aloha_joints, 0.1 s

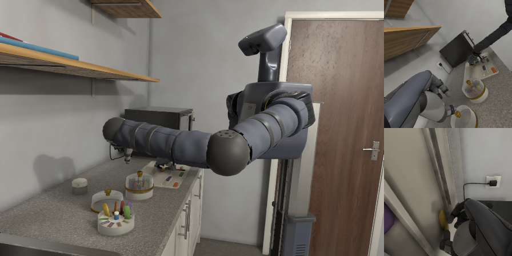R joints -18 35 10 107 -14 -65 16, 391 -563 9, -15 -65 -74, 96 -27 4, 7, tips 17 30 107, 18 61 109, 6 44 70, -10 40 62, -21 39 56. L joints 71 38 -73 83 132 -54 -67, 555 34 237, -1 -49 -87, 0 87 -49, 8, tips 15 -31 124, 15 -63 126, 7 -44 74, -9 -40 66, -22 -40 59. Torso joints 840. Base. Camera 491 898 463, -17 -98 -13, -98 17 5
[1.237, 0.665, -1.274, 1.447, 2.303, -0.944, -1.164, 0.08, 0.015, -0.031, 0.124, 0.015, -0.063, 0.126, 0.007, -0.044, 0.074, -0.009, -0.040, 0.066, -0.022, -0.040, 0.059, -0.318, 0.615, 0.167, 1.869, -0.252, -1.136, 0.271, 0.07, 0.017, 0.030, 0.107, 0.018, 0.061, 0.109, 0.006, 0.044, 0.070, -0.010, 0.040, 0.062, -0.021, 0.039, 0.056, 0.840, 0.000, 0.000, 0.000]

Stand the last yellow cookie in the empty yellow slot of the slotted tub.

[1.237, 0.665, -1.274, 1.447, 2.304, -0.944, -1.165, 0.08, 0.015, -0.030, 0.125, 0.015, -0.063, 0.126, 0.007, -0.044, 0.074, -0.009, -0.040, 0.066, -0.021, -0.039, 0.058, -0.319, 0.630, 0.185, 1.930, -0.211, -1.190, 0.243, 0.00, 0.018, 0.032, 0.105, 0.019, 0.056, 0.106, 0.006, 0.044, 0.068, -0.010, 0.040, 0.061, -0.021, 0.040, 0.055, 0.840, 0.000, 0.000, 0.000]
